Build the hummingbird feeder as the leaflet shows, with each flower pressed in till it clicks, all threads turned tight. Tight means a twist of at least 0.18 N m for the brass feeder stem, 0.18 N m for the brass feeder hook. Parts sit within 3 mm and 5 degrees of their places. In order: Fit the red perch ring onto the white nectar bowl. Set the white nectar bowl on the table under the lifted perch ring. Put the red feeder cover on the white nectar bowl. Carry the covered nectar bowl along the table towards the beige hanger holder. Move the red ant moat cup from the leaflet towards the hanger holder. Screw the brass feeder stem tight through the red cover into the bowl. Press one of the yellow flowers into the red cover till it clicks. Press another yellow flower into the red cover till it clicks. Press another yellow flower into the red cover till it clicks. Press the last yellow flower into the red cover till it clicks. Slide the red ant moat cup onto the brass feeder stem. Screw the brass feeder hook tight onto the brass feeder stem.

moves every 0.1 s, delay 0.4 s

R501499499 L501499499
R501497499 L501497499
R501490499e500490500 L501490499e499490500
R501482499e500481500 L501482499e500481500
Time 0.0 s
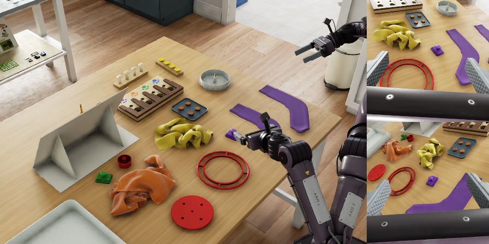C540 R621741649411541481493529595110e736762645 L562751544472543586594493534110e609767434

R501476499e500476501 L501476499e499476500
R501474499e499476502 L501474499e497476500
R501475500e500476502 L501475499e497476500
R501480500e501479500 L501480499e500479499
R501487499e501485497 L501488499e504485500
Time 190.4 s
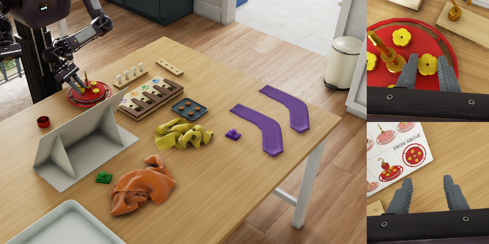C540 R333746613527571435407501463044e244712664 L381808678563572471458500409027e393769771

hold
L500499501
hold
hold
L500502501
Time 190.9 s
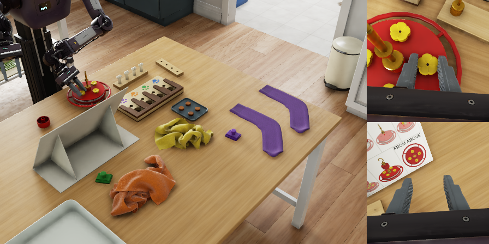C540 R333746613527571435407501463044e244712664 L381812678563572471458500409027e393769771

L500505501
L500508502
L500511502
L500511502501500501500
hold
L500506501
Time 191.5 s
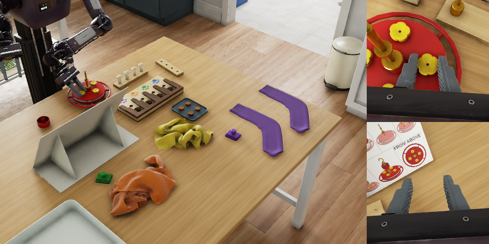C540 R333746614527571435407501463044e244712664 L381812678564571471459500409027e394769770

L500502502
L500498502
L500494502
hold
hold
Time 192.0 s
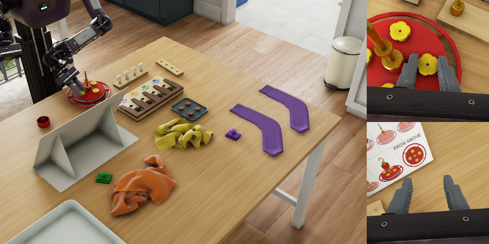C540 R333746614527571435407501463044e244712664 L381812678564571471459500409027e393769770

hold
hold
L500500501
L500502501500500500510
L499501501500500500508
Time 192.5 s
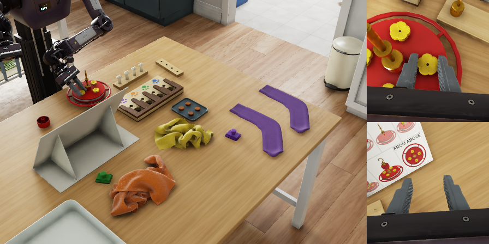C540 R333746613527571435407501463044e244712664 L381811679563572471459500409027e393769771

hold
hold
hold
hold
hold
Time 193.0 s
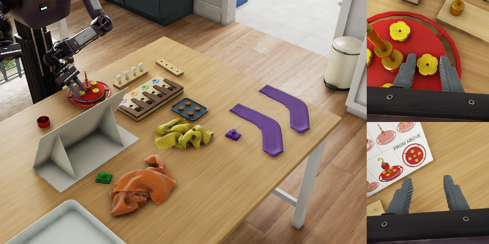C540 R333746613527571435407501463044e244712664 L381812678563572471459500409038e393769771

L500500502
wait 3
L500492501
L500481501
L500467501
R500502504500500500540 L500456502
R502519510500501501540 L502452503
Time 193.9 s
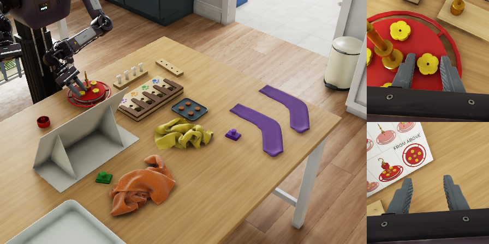C540 R333746613527571435407501463044e244712664 L381812678563572471459500409035e393769771

R505537516500501501540 L505455505500501499500
R507546519501500500540 L512465508500502499500
R508546519501500500530 L520475512500504500500
R508546519501501500500e508496494 L530486518500506500500e517506524
R509546520501501501500e513498492 L536494523499507499500
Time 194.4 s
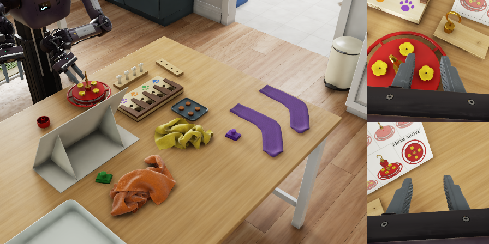C540 R334752616525571435407500464048e245712664 L381791679563572471458500409035e392770770

R510550522502500501500e517499489 L540500525499508499500
R510555523e521499487 L541503525500509499500
R508551520501500500500e522502488 L542503525500509500500
R506546517501501500500e522509488 L541503526500508500500
R504543515e519513490 L541503526500508499500
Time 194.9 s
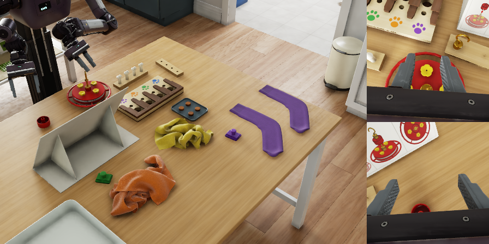C540 R338776624524572435406500465085e248712662 L396782688560572464449499414035e398773781

R502537510501500500500e511514494 L541503526499509499500
R501521505e505510498 L541502526499509500500
Re501503498 L541503525500508500500
L539504524500508499500
R499500501 L536508523499507499500
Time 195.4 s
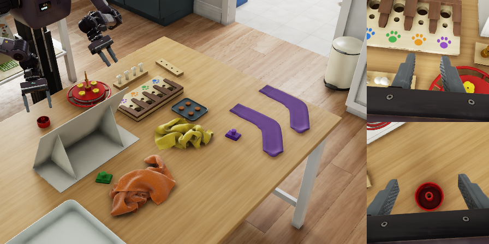C540 R343803634523574437406500466085e260714656 L419784701553571455435500424035e401779805

L524517516499504500500
L512523508500501500500
L504516504
hold
hold
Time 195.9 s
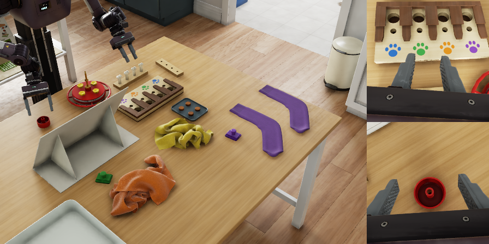C540 R343807634523574437406500465085e260717655 L439788714546571446424499435035e385786815

L499499501
hold
hold
R500510501
R500521501500499501500
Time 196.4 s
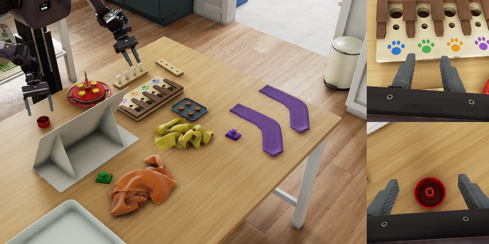C540 R343807634523574437406500465085e260717655 L441793715546571446424500435035e389784822

R500526502e508510496
R500525502
R499520502
R499512501
R499506501
hold
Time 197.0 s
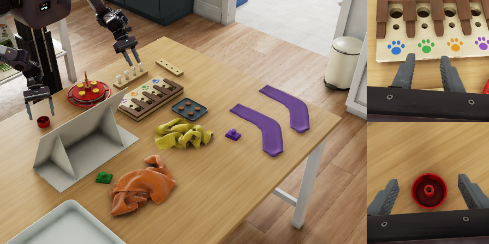C540 R343815634523575437406499465085e263719655 L441793715546571446424500435035e389784822

hold
R500499501500500500460
R500499501500500500460
R500499501500500500460
hold
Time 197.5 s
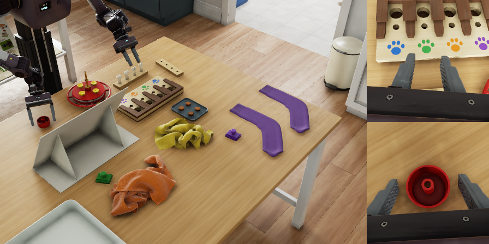C540 R343822634523575438406499465085e265721654 L441793715546571446424500435035e388784822

R499499501500500499460
R499499501500500499460
R499499501500500500490
R500499501500500500490
R500499501500500500490
hold
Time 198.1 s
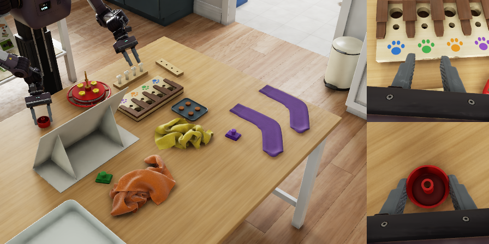C540 R343822634524575438406500465056e265721654 L441793715546571446424500435035e388784822

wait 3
R500492501
R501483502499499500500
R505473508499493500500
R509468514500486500500
R514470521500479500500
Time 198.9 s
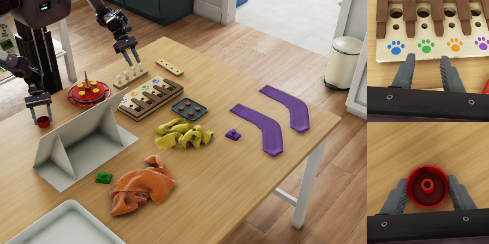C540 R343821634524575438406500465055e265721654 L441793715546571446424500435035e388784822

R518475526500473500500
R520477529500470500500
R521477530500469499500
R520478530500470499500
R519478531500470500500
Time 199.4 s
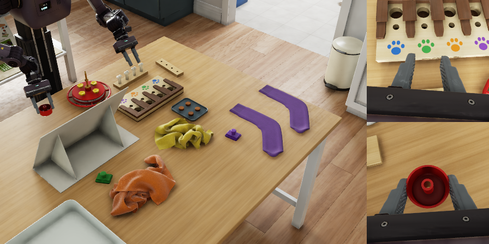C540 R348807641538575445418500442055e254718658 L441793715546571446424500435035e388784822

R518477531500470500500
R517477531501470500500
R517477531501470500500
R516478531500470500500
R516478531500470500500
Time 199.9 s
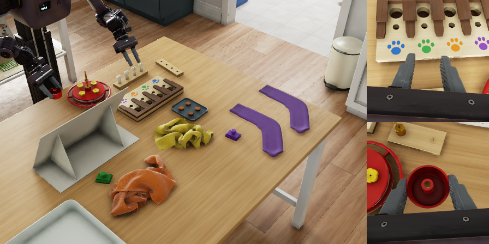C540 R358795657562574475463499407055e244718665 L441793715546571446424500435035e389784822

R515478532500470500500
R513481529500472500500
R511486525501476500500
R507492515501486500500
R502497506
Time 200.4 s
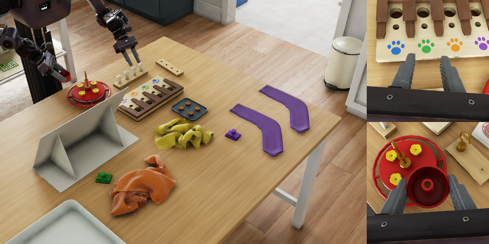C540 R367783674565574513520500402055e247716662 L441793715546571446424500435035e389784822

hold
hold
R514500508e520493493
R529502515499500500500
R534503518
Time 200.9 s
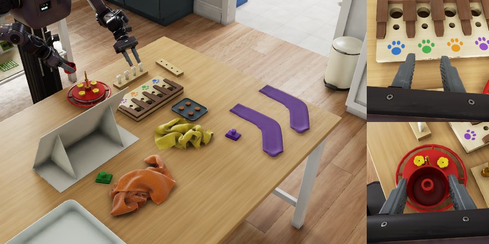C540 R371778683559574532547501412055e256713657 L441793715546571446424500435035e389784822

R530503517
R518505512
R506509506
R500511502
R499511500
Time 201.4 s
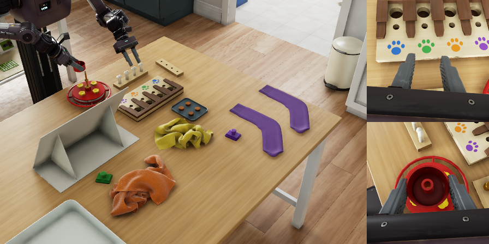C540 R383779689558575532547500412055e268711653 L441794715546571446424500435035e389784822

R500511500
R500510501
hold
R499501501
hold
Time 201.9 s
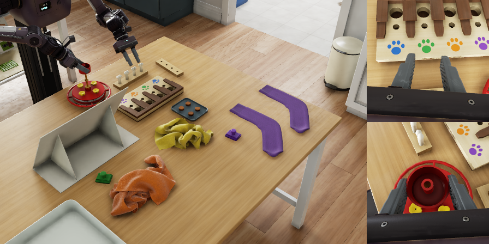C540 R386785690559574531547500412055e275712651 L441793715546571446424500435035e388784822

hold
R500510501
R500520501
R500521501
R500515501e507501499
R499507501e505499499
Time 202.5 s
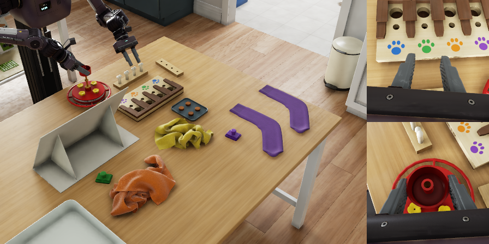C540 R386787690559574531547500412055e275713651 L441793715546571446424500435035e388784822

hold
hold
hold
R499500501500500500521
hold
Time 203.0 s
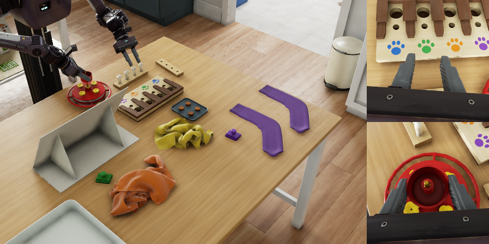C540 R386796690559574531547500412055e278715651 L441793715546571446424500435035e389784822

hold
hold
hold
hold
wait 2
R500492501
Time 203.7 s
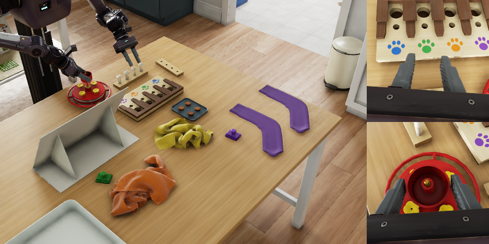C540 R386796691559574531547500412071e277715651 L441793715546571446424500435035e389784822

R500485501
R500482501
R499480501
R500470500500501501500
R501462499501505501476
R504472494504513503500
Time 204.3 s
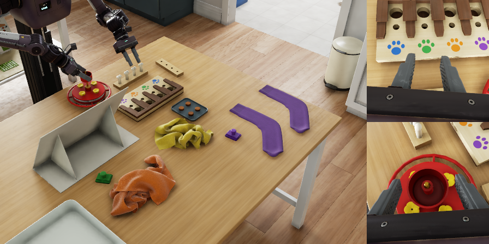C540 R386793690559574531547500412076e277714651 L441793715546571446424500435035e389784822

R506490488507522506500
R508502483508527508500
R509507481508530508500e516497497
R508509481508531508500e519496497
R507509482509531508500e523496498 Le500501498
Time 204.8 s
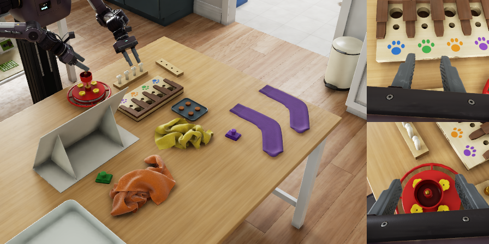C540 R387778689560575528538503408072e274710652 L441793715546571446424500435035e389784822

R507509483509531508500
R506509482509531508500
R506508482509531508500
R506509483508531509500
R506508484508531509500
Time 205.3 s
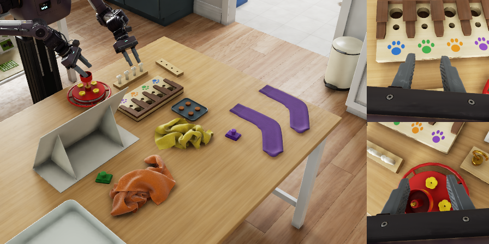C540 R392782678558582507482521404052e282708650 L441793715546571446424500435035e389784823

R505509484509532508500
R505508484509531508500e530498505
R505508484509531508500
R505508484508531509500
R504509485508531509500
